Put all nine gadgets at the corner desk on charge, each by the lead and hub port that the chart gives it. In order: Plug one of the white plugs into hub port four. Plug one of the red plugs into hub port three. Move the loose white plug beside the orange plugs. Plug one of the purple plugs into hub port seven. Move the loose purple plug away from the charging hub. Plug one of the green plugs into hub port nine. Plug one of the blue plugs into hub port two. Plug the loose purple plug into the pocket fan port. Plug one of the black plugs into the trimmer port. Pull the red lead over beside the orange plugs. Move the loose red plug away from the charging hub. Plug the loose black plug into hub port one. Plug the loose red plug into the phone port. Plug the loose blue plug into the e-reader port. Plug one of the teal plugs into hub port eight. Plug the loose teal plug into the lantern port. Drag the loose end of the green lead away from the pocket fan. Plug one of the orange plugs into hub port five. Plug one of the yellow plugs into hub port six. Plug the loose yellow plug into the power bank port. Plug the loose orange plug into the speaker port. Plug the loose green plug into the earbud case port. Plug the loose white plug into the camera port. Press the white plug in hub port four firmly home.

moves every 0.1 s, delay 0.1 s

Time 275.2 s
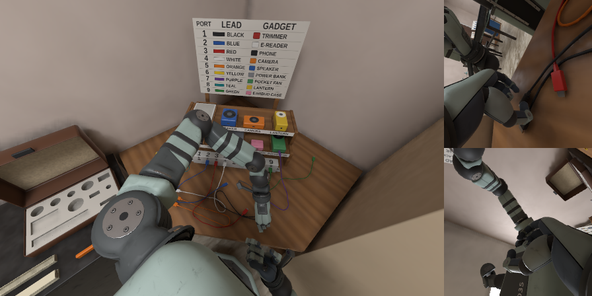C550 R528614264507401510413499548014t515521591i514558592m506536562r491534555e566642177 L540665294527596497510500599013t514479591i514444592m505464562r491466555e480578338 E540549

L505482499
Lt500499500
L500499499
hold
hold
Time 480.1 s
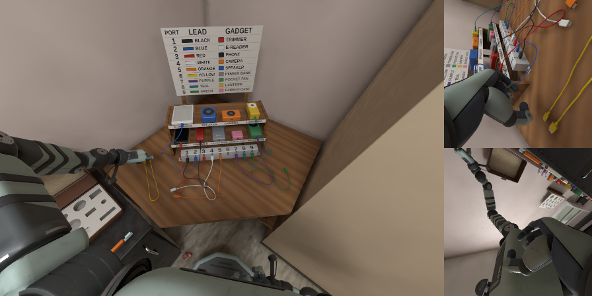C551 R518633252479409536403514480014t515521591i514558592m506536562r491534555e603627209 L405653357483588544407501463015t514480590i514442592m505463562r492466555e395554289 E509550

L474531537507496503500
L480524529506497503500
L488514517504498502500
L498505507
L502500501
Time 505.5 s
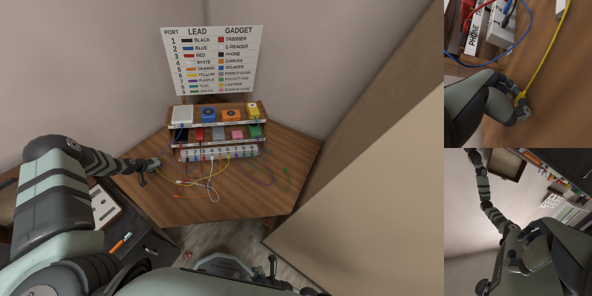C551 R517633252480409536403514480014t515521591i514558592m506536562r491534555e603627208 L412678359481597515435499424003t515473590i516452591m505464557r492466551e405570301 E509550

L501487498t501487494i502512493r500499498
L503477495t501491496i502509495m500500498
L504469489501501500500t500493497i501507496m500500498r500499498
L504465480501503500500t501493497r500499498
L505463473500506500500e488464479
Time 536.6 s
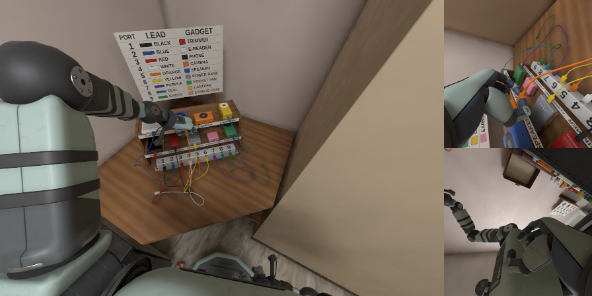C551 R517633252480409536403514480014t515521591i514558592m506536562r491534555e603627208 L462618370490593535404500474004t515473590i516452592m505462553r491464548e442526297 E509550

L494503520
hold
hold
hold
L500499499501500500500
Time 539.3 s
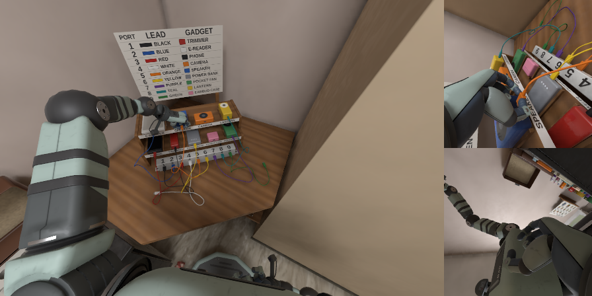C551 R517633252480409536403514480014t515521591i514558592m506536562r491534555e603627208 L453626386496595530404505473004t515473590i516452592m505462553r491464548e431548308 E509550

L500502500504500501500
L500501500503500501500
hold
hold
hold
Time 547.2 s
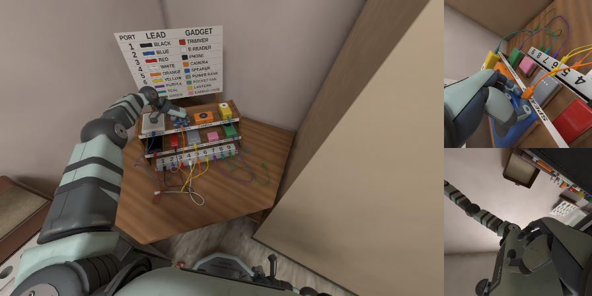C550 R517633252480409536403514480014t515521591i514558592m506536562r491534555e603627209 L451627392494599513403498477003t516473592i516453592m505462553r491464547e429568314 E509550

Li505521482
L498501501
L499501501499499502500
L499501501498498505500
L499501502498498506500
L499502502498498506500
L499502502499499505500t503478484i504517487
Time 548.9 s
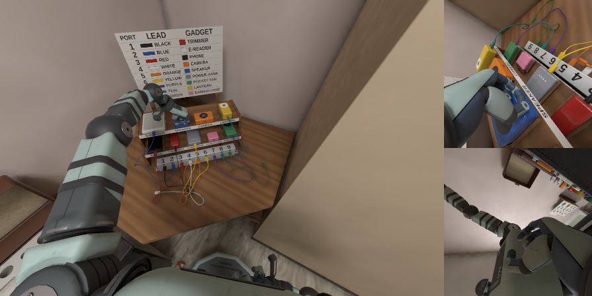C550 R517633252480409536403514480014t515521591i514558592m506536562r491534555e603627209 L451626393484598511404488473000t517466589i517460590m506462552r491464547e433566315 E509550

L502507465503505504500t498509502i498487501m500501508r501502508e523453491
L502507460505506505500t499510501i498487502m500500505
L502510455506507507500i498490502m500500505
L503517451508508508500m499500504r500500502
L504526449509509508500
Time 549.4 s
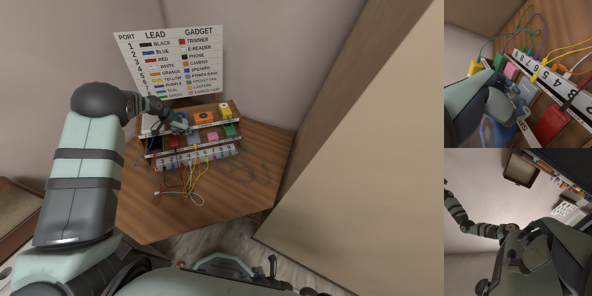C551 R517633252480409536403514480014t515521591i514558592m506536562r491534555e603627208 L453631376477595521404481482006t514474591i515447591m506463559r492466555e446542308 E509550

L503536452509510508500
L502545458509511508500
L500546466508511507500
L500539474507509506500
L500525483505506504500
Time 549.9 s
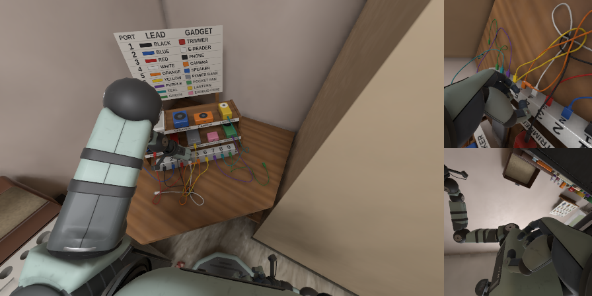C551 R517633252480409536403514480014t515521591i514558592m506536562r491534555e603627208 L454650354470586542405469496009t514476590i515446592m505464563r492466555e462542307 E509550

L500511492
hold
L500500499
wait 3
L500499500
hold
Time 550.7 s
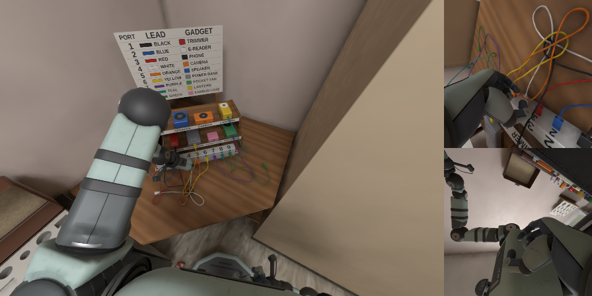C551 R517633252480409536403514480014t515521591i514558592m506536562r491534555e603627208 L454656350469583547406466499009t514476590i515446592m505464563r492466555e464547308 E509550

hold
hold
L497512504t500499500i500501500
L495524508
L494528509
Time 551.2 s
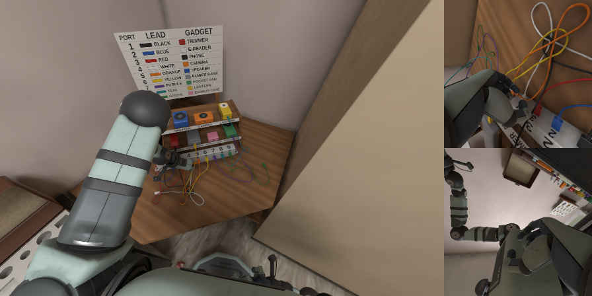C551 R517633252480409536403514480014t515521591i514558592m506536562r491534555e602627208 L454660352469583547406466499008t514475591i515446592m505464563r492466555e463548310 E509550

L494524509
L495518507
L496512504
L498507501
Lt501500500
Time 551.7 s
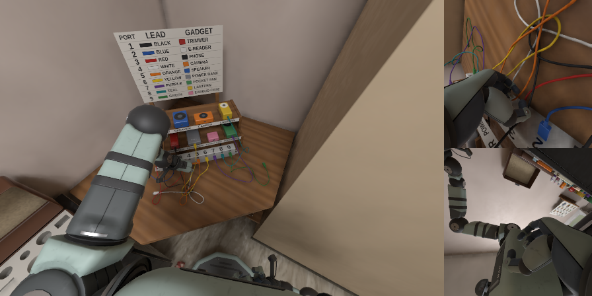C551 R517633252480409536403514480014t515521591i514558592m506536562r491534555e603627208 L452670356469583547406466499008t514475590i515446592m505464563r492466555e459559313 E509550

hold
hold
Lt500498500i500503500
Lt500496500i501505500
hold
Li500505500
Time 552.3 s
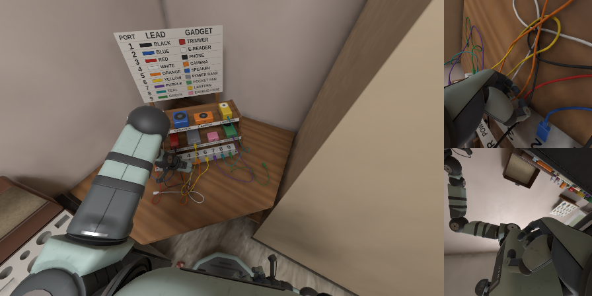C551 R517633252480409536403514480014t515521591i514558592m506536562r491534555e603627208 L452670356469583547406466499004t514473591i515449592m505464563r492466555e459560313 E509550

Li500505500
Lt500498500i500505500
Lt500497500i501505500
Lt500496500i501505499
Lt501496500i501505499
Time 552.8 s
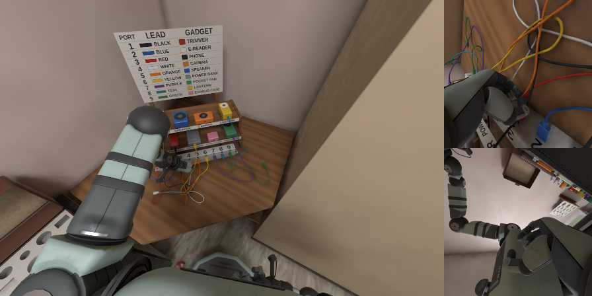C551 R517633252480409536403514480014t515521591i514558592m506536562r491534555e603627208 L452670356469583547406466499000t514470591i516455592m505464562r492466555e459560313 E509550

Lt501496500i501505498
Lt500495499i500505498
Lt500497499
Lt501496497i501505497m500500499
Lt502492495i502508494m501500497r500500498
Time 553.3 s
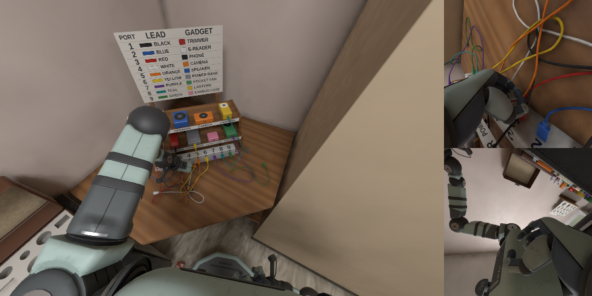C551 R517633252480409536403514480014t515521591i514558592m506536562r491534555e603627208 L452670356469583547406466499000t514468592i516457593m505464563r492466555e459560313 E509550

Lt502489493i503511492
Lm500500497r500500497
Lm500500497
L500497497500501500500r500500498
L501489491499502500500m500500497r500500498
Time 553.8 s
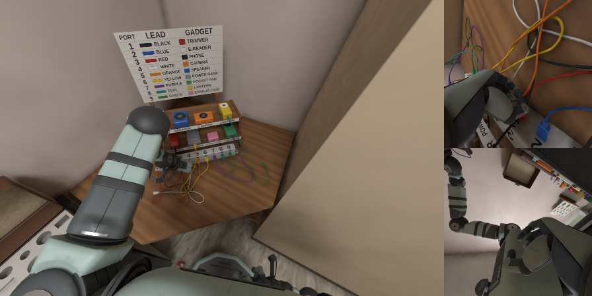C551 R517633252480409536403514480014t515521591i514558592m506536562r491534555e603627208 L452670355470583547406466499000t514468591i516457592m505464558r492466552e459560313 E509550

L502481486498503500500r500500498
L504474483497504500500m500500497r500500498
L506471481497504500500r500500498
L508470482497504500500m500500498r500500498
L510470482497505500500m500499498
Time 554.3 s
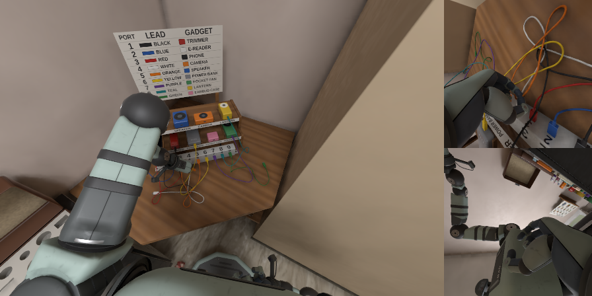C551 R517633252480409536403514480014t515521591i514558592m506536562r491534555e603627208 L454659348472585545406466506000t514468591i516457592m506464555r492466549e462550310 E509550

L512470483497505500500r499499498
L513472485497504500500
L511477488497503500500
L509484490498503500500r500499499
hold
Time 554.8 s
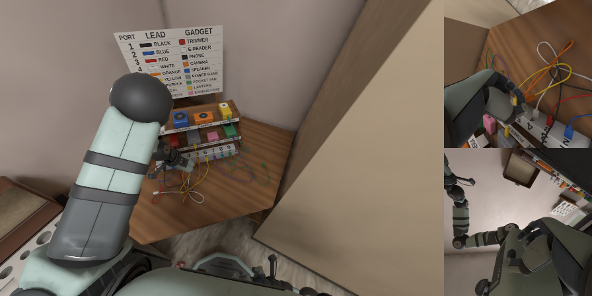C551 R517633252480409536403514480014t515521591i514558592m506536562r491534555e602627208 L460645341475587543407466515000t514468591i516457592m506463553r491465547e468537303 E509550

L500498498r500499500
hold
hold
hold
L500499499
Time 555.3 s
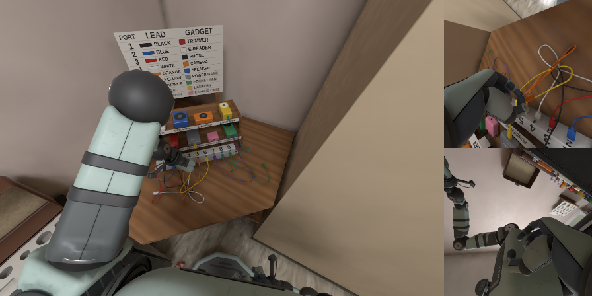C551 R517633252480409536403514480014t515521591i514558592m506536562r491534555e603627208 L461644340475587543407466516000t514468591i516457592m506463553r491464547e469536301 E509550

hold
hold
hold
L512500495498501497500
L525501490497502494500e494496499
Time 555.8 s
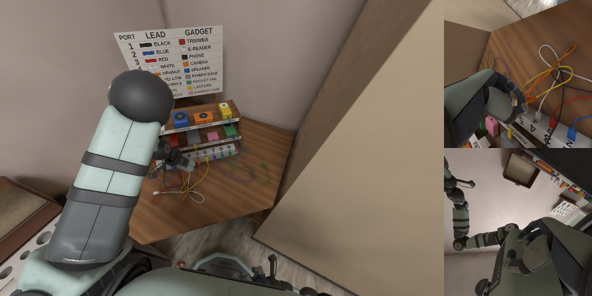C551 R517633252480409536403514480014t515521591i514558592m506536562r491534555e603627208 L461644340476587542407466516000t514468591i516457592m506463553r491464547e469536301 E509550

L535503488496504492500e491496500
L540505488495504491500
L541509490494504490500
L541514491494505490500
L537521494494505490500
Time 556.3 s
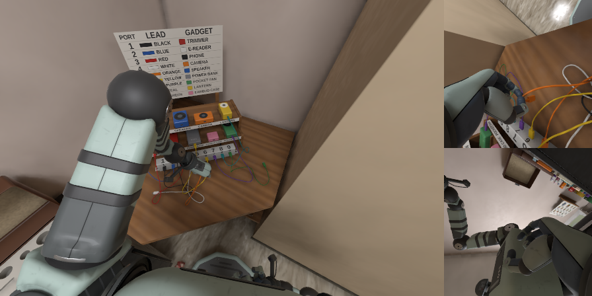C551 R517633252480409536403514480014t515521591i514558592m506536562r491534555e603627208 L482648334492593535405483525000t514468591i516457592m506463553r491464547e468536302 E509550

L533526495494505490500
L524525497494504491500
L516522497496503493500
L507513498498502496500
L502504499
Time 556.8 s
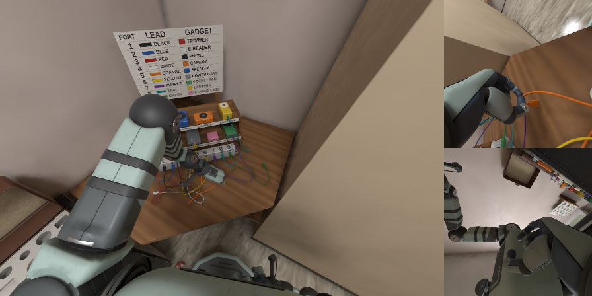C551 R517633252480409536403514480014t515521591i514558592m506536562r491534555e603627208 L496660332509596526406500533000t514468591i516457592m506463553r491464547e467550309 E509550

hold
hold
hold
hold
hold
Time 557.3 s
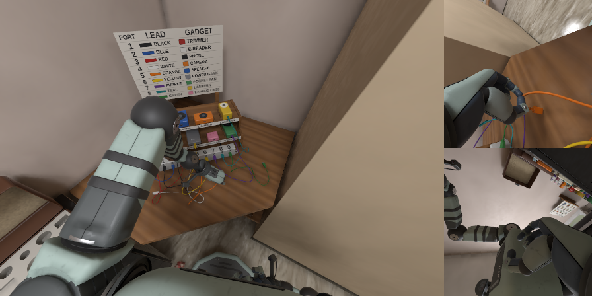C551 R517633252480409536403514480014t515521591i514558592m506536562r491534555e603627208 L496660332509596526406500533000t514468591i516457592m506463553r491464547e466552310 E509550

hold
hold
L505502500500503500500
L510505501500506500500
L504508498499507501500
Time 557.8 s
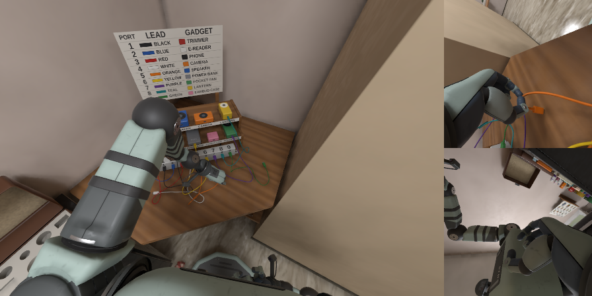C551 R517633252480409536403514480014t515521591i514558592m506536562r491534555e603627208 L498661332510596525407500536000t514468591i516457592m506463553r491464547e467552310 E509550

L494509494499507501500
L487511491499507500500
L483513490499507500500
L481517490499507500500
L481520492500507500500
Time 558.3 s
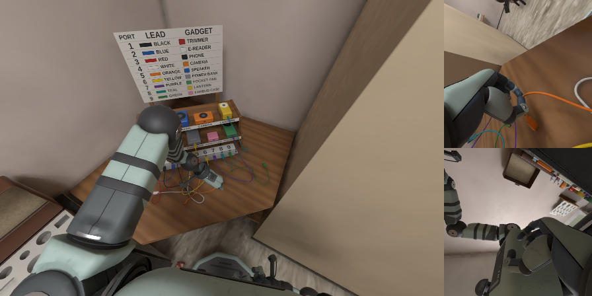C551 R517633252480409536403514480014t515521591i514558592m506536562r491534555e603627208 L494667329512597522412500548000t514468591i516457592m506463553r491464547e466558312 E509550

L484521493500507500500
L487518494499507500500
L492511496t501495496i501504495m500500502r500501502
Lt500504499i499493498m500500504r500502505
Lt500511500i498485499m500501508r500501506
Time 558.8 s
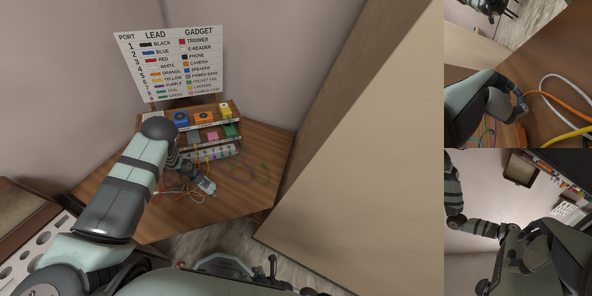C551 R517633252480409536403514480014t515521591i514558592m506536562r491534555e603627208 L487676326514597520417500556000t514468590i516457592m506463554r491465548e462567314 E509550

Lt500514502i498484500r500500505
Lt500510502i499489501r500500504
Lt500504500m500500503
hold
hold
Li500501500
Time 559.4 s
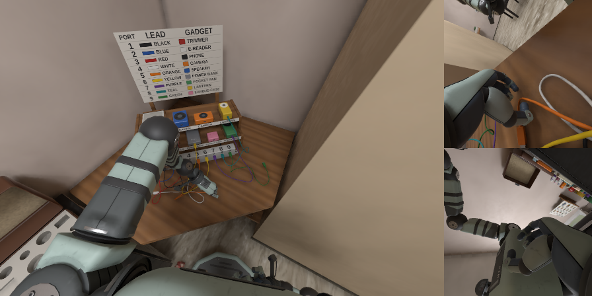C551 R517633252480409536403514480014t515521591i514558592m506536562r491534555e603627208 L487676326514597520417500556015t514480591i514441591m506464563r491466555e462567314 E509550

hold
L499497499
L500494500
L502488502
L505481505
L509473510
L512468514
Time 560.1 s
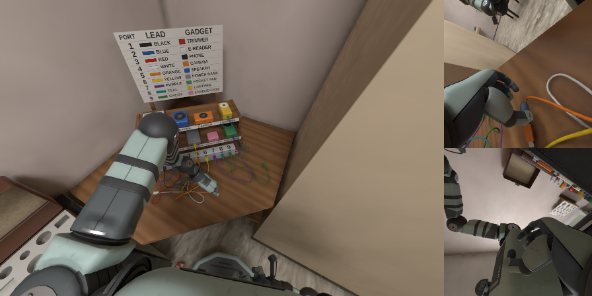C551 R517633252480409536403514480014t515521591i514558592m506536562r491534555e603627208 L488671328514597520417500556015t514480591i514442591m506464563r491466555e463563313 E509550

L512471515
L510478513
L506489508
hold
L499499499
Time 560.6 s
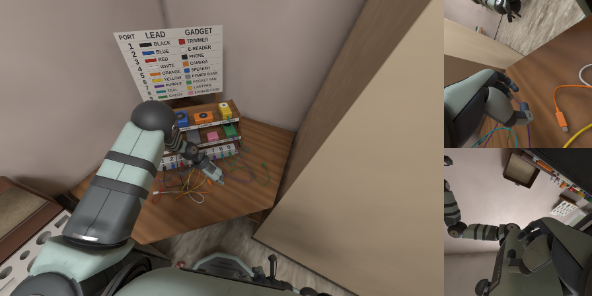C551 R517633252480409536403514480014t515521591i514558592m506536562r491534555e603627208 L494659334514597520417500556015t514480591i514442591m506464563r491466555e464555311 E509550

hold
L499499499500499500500
L496501502500491500500t500499500
L493502505500480499500
L490504507499472497500
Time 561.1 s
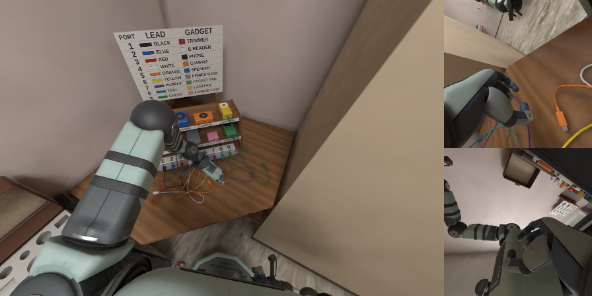C551 R517633252480409536403514480014t515521591i514558592m506536562r491534555e603627208 L493659335513597520415500552015t514480591i514442591m506464563r491466555e464554311 E509550

L487506508499468497500
L486508508500466497500
L486510508500466497500
L487511507500466497500
L488512506501467497500
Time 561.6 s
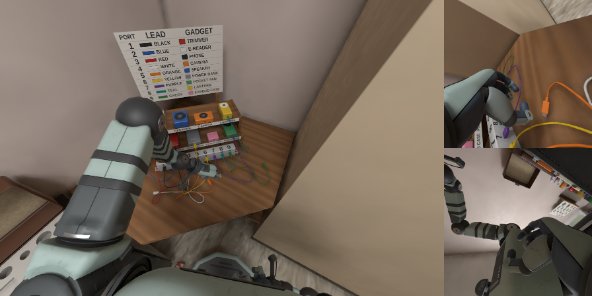C551 R517633252480409536403514480014t515521591i514558592m506536562r491534555e603627208 L487663340505597524400506497014t514479591i514442591m506464563r491466555e456554312 E509550

L491511504501472498500
L494508502501479499500
L497504501501488499500
hold
hold
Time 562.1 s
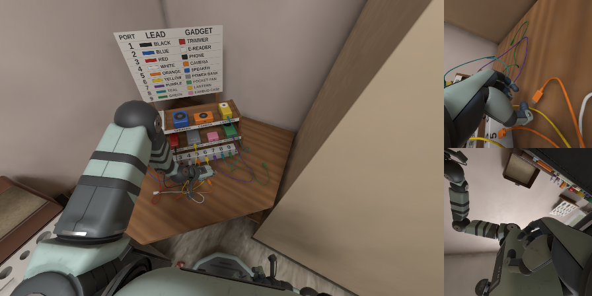C551 R517633252480409536403514480014t515521591i514558592m506536562r491534555e603627208 L483668342498597526411510455014t514479591i514442591m506464563r491466555e454556313 E509550

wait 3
L500499499
hold
hold
L504508497503498495500
L506516495505496491500
L503520495
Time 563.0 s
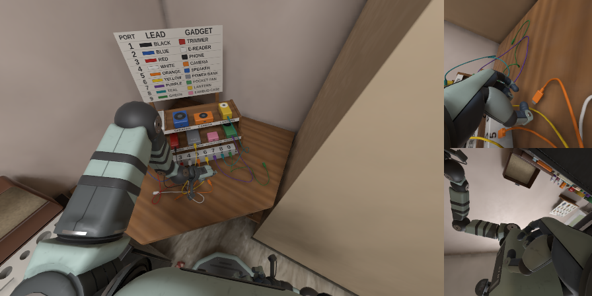C551 R517633252480409536403514480014t515521591i514558592m506536562r491534555e603627208 L484669342500596528412513454014t514479591i514442591m506464563r491466555e453559314 E509550

L500517498502499498500
L500513499
L500509499t500499500i500502500
L500505499t500496500i500505500
hold
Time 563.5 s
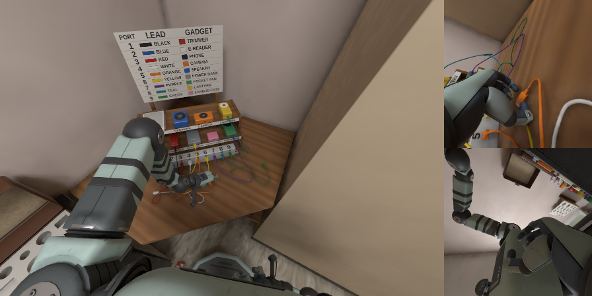C551 R517633252480409536403514480014t515521591i514558592m506536562r491534555e603627208 L485677341505595531414520452014t514479591i514442591m506464563r491466555e451570315 E509550

Lt500496500i500505500
Li500505500
Lt500498500i500505500
Lt500498500i500505500
Lt500498500i500505500
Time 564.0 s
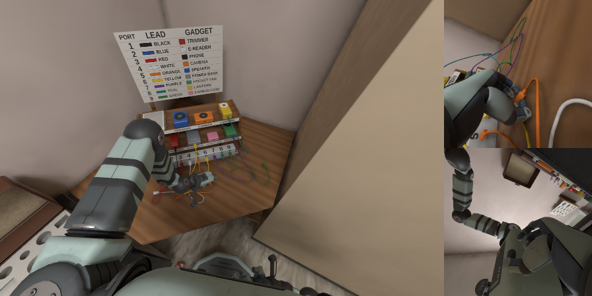C551 R517633252480409536403514480014t515521591i514558592m506536562r491534555e603627208 L485678341505595531414520452005t514474591i515449592m506464563r491466555e451570316 E509550

Lt500501499i500501499
Lt501499498i501503497m500500498r500500499
Lt501497498i501504497m500500497r500500498
hold
Lt500496499m500500497r500500498
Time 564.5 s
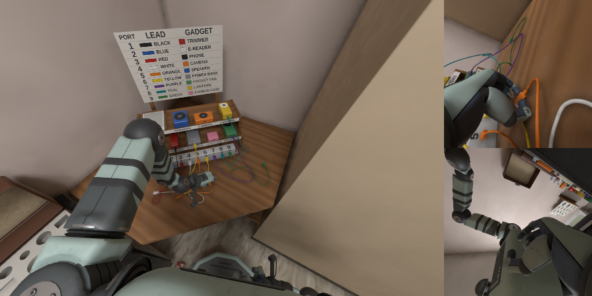C551 R517633252480409536403514480014t515521591i514558592m506536562r491534555e603627208 L485678341504595531414520452004t515474590i515451591m506464561r491466554e451570315 E509550

Lm500500497r500500498
Lr500500498
L499500499499500500500m500500497r500500498
L500500499498500503500
L500501500497500506500i501504499m500500498r500500498
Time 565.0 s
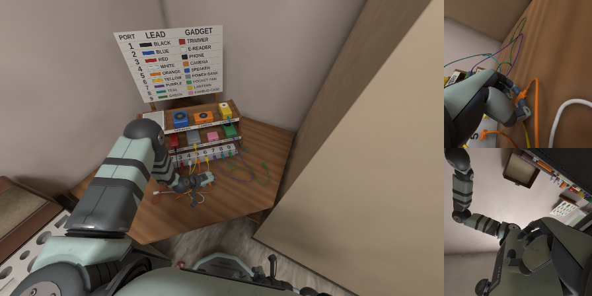C551 R517633252480409536403514480014t515521591i514558592m506536562r491534555e603627208 L485678341505595530414519452004t515474590i515451591m506463557r491466551e451570316 E509550

L501501500496500508500
L501501500495500509500
L500502500495500508500i500505498m500499499r500499499
L500502500496500507500
L499502500
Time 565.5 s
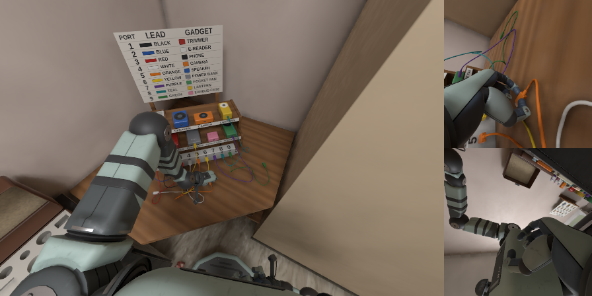C551 R517633252480409536403514480014t515521591i514558592m506536562r491534555e603627208 L485678341492597523413504451003t514473590i516451592m506463555r491466549e458564314 E509550

L499502499
hold
L498502499500500500500
hold
hold
L499498499t502493498i502508495
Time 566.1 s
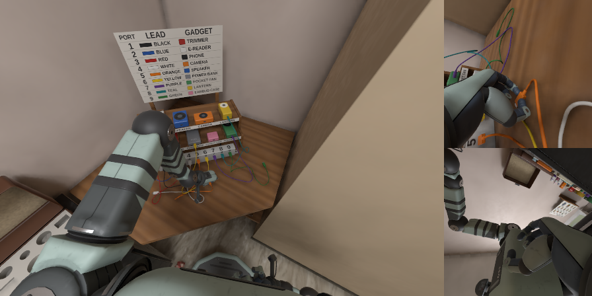C551 R517633252480409536403514480014t515521591i514558592m506536562r491534555e602627208 L485679341488597521413500451004t514473590i515452592m506463554r491465549e460563314 E509550

L499494499t502488495i503513492
L499488499t502485493i503515490r500500499
L499485499t502484492i503516490m500500499r500499499
L499489499t502483492r500499498
Li503516489
